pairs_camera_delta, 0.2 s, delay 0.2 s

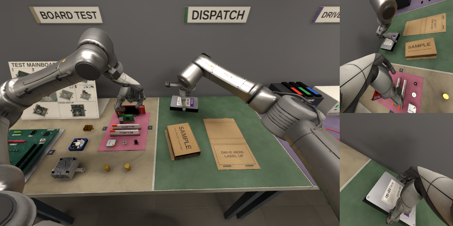R 73 -60 736, 1 75 66, 13 -66 74, 97, tips 9 -9 133, 25 104 135, 7 105 135, -11 105 132. L -153 -15 523, -21 86 47, -66 23 -71, 27, tips 15 -20 122, 17 -81 123, 6 -47 80, -11 -43 72. Base. Camera 521, 0 -75 -66

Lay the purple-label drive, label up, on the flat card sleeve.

R: position x=+53 y=+43 z=-62 rotation rx=-0.6 ry=-2.0 rz=-1.6 grip=-15 thumb thumb_x=+1 thumb_y=+42 thumb_z=+3 index index_x=-2 index_y=-25 index_z=+0 middle middle_x=-1 middle_y=-15 middle_z=-1 ring ring_x=+0 ring_y=-6 ring_z=+1 | L: position x=+92 y=-10 z=+31 rotation rx=+0.4 ry=+0.1 rz=-0.1 grip=+1 thumb thumb_x=+0 thumb_y=+0 thumb_z=+0 index index_x=-1 index_y=+0 index_z=-1 ring ring_x=+0 ring_y=+1 ring_z=+0 | base forward=+0 left=+0 turn_left=+0.0
